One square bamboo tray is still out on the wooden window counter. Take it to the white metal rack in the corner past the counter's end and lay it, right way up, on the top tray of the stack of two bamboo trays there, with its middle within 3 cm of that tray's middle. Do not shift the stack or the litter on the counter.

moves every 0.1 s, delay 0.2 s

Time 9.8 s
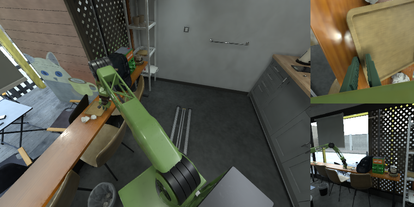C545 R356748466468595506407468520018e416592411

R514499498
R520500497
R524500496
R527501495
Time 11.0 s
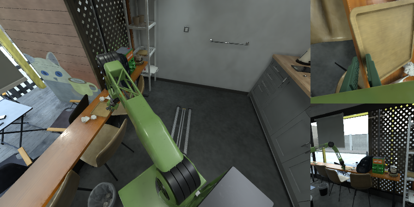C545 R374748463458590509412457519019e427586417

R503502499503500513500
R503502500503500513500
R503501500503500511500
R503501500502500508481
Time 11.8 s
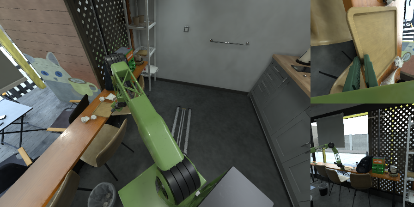C545 R376748463436575514426434516012e435591424

R500499499
R499495499
R499489499
R499487500
R500488500
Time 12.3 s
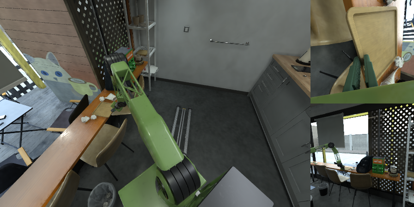C545 R376748463436576514426435516011e435590423

R500491500
R500494500500500502500
hold
hold
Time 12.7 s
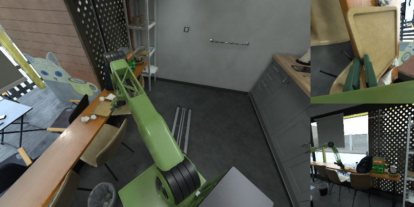C545 R376743463437576514426435516011e435585422

hold
R500494500
R501489499
R504483497500502501500
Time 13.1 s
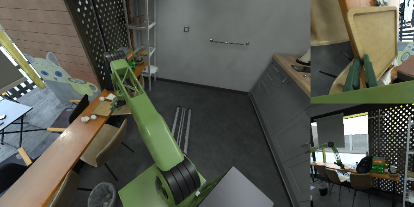C545 R376743463436575514426434516011e436585423

R507479496500504501500
R512476493500507501500
R518475489501509501500
R525477485500512500500
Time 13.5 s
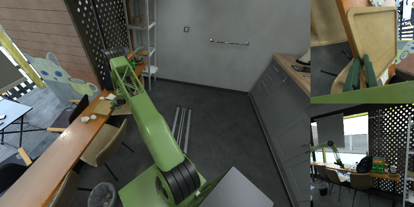C545 R378737462436575516427434519011e437579421

R531480482500515500500
R535483479500517501500
R537485478500518501500
R538488478500518500500
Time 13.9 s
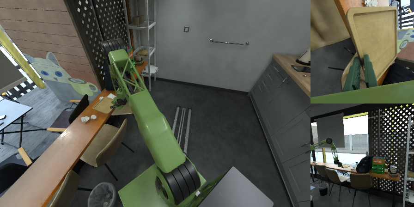C545 R388727456440575527432434531011e439567417

R538490479500518500500
R539493479500518500500
R539494479500519500500
R539494480500519500500
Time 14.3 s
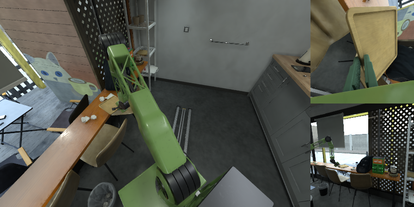C545 R405722447450575542443434549011e441559413

R540495480500518500500
R541496481501518501500
R540497482501519501500
R540498482500519500500
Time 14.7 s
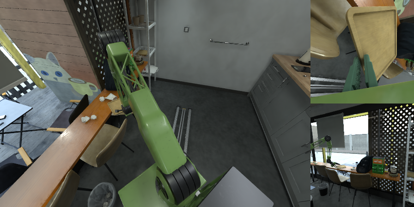C545 R422719439463576554458435563011e441556412

R541498483500518500500
R540498484501517500500
R537499486501517500500
R529499489500514500500
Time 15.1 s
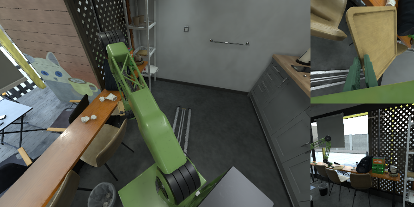C545 R440718431479576562478435572011e441557412

R521499492500510500500
R511499496
hold
R500500500
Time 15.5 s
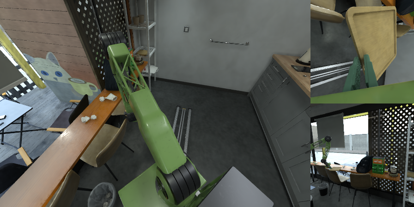C545 R453717426493576565493435576011e441558413

hold
hold
R500499500502500500500
B501499500
B502497501
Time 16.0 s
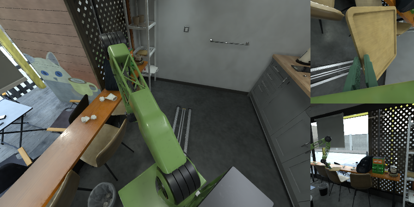C545 R454717426493576565493435576011e441559414

B504494501
B507491501
B510488502
B512485503
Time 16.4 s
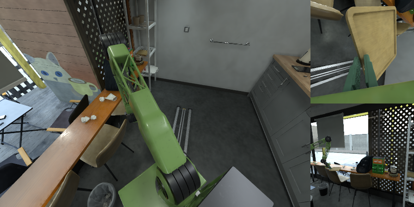C545 R454717426493575565493434575011e441559414

B513482503
B515480503
B518477504
B520473505
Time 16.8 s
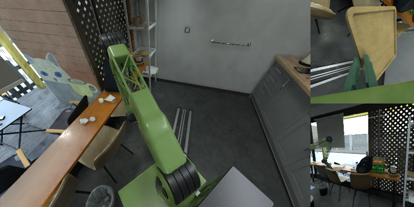C545 R454717426493575565493434575011e441559414

B522470505
B524468505
B526466506
B527463506
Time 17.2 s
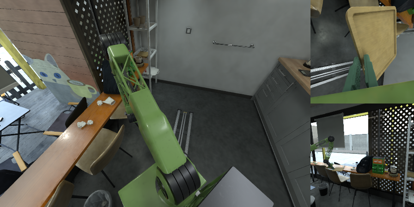C545 R454717426493575565493434575011e441559414

B529460506
B531457507
B532455508
B533453508
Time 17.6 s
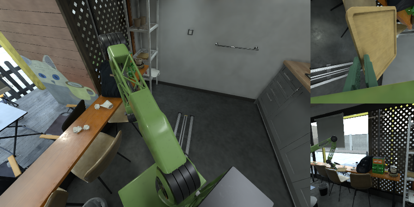C544 R454717426493575565493434575011e441559414

B534450508
B536448508
B537446509
B537444509
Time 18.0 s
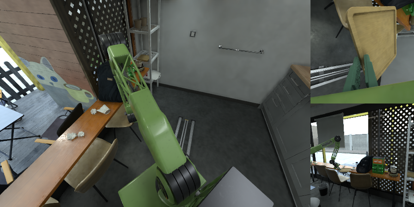C545 R454717426493575565493434575011e441559414

B538443509
B538441509
B538439510
B539438510
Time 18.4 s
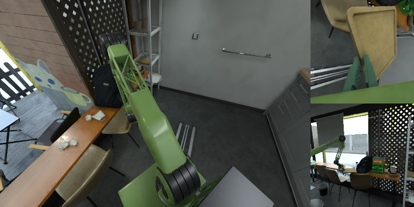C545 R454717426493575565493434575011e441559414

B540436510
B540435510
B539434510
B539434510
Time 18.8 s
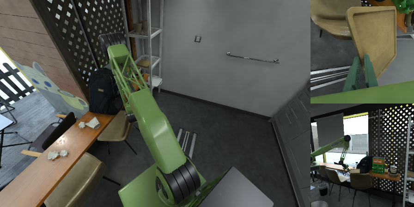C545 R454717426493575565493434575011e441559414

B539433510
B538432511
B538432511
B538432510
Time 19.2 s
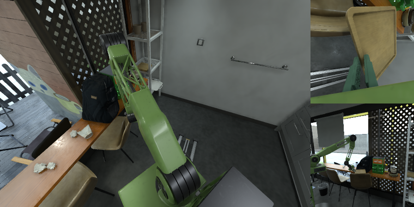C545 R454717426493575565493434575011e441559414

B537432510
B535432510
B534432510
B534433510
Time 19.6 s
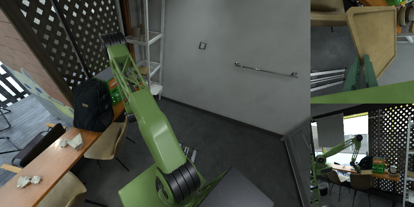C545 R454717426493575565493434575011e441559414

B534434510
B532435510
B530436510
B530438509
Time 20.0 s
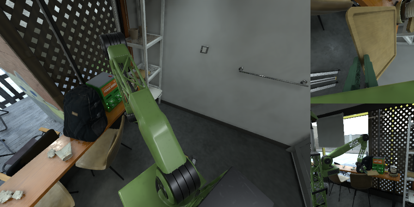C545 R454717426493575565493434575011e441559414

B529439509
B527440509
B525442508
B524444508
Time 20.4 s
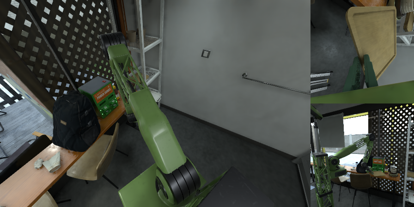C545 R454718425493575565493434575011e441559413

B523447508
B522449508
B521451507
B519453507
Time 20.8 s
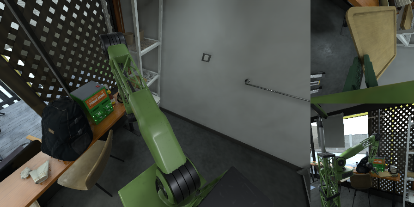C545 R454717426493575565493434575011e441559414

B517456506
B516459506
B515462505
B514465505
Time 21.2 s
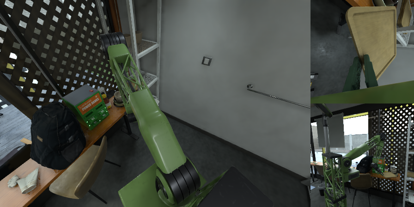C545 R454717426493575565493434575011e441559414

B512469505
B511472504
B510475503
B508478503
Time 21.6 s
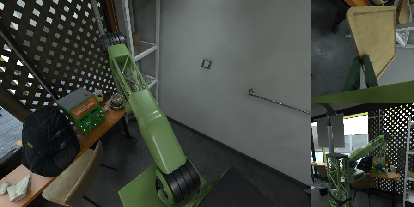C545 R454718426493575565493434575011e441559413

B506481503
B506485503
B505488502
B503492501
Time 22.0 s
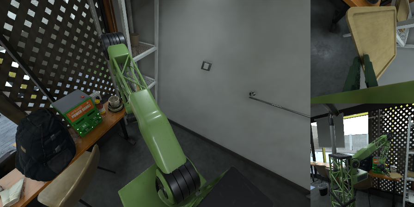C545 R454717426493575565493434575011e441559414

B501496500
hold
hold
hold
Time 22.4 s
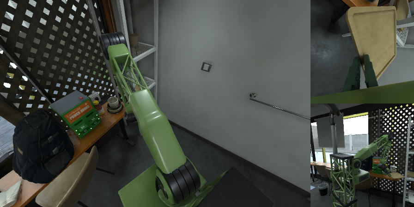C545 R454717426493575565493434575011e441559414

hold
hold
hold
R495496501
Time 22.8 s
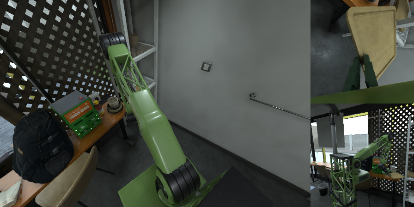C545 R454717426493575565493434575011e441559414

R489492503501499500500
R481486506
R475483508501499500500
R468479510501498500500
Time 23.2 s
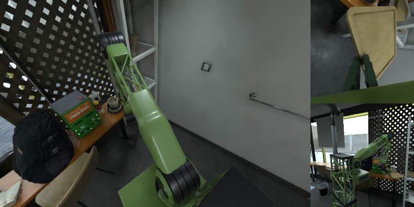C545 R452716426493575565493434575011e440557412

R463476512501497500500
R458475515501496500500
R455476517501496500500
R455478520
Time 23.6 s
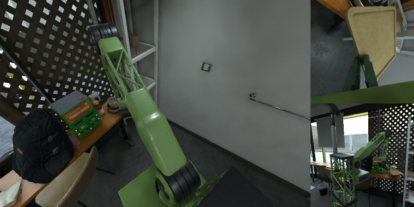C545 R439708430492575565491434575011e436546401

R456480523
R458483527
R460486531501502500500
R464488536501504500500
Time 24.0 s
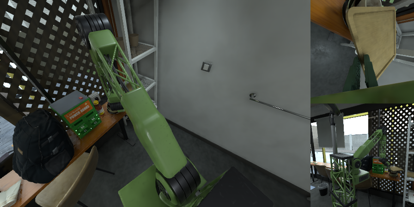C545 R420699439490576565488434575011e432536391

R467490540501506501500
R473495544502509501500
R477498546502511500500
R482502548501512500500
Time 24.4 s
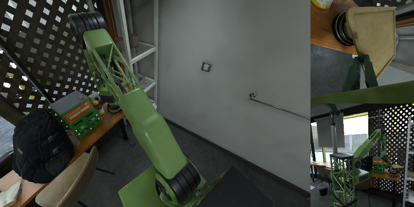C545 R404694454494576565492435576011e429535388

R487504550501513500500
R493507551502515500500
R496510551502515500500
R501512551502515500500
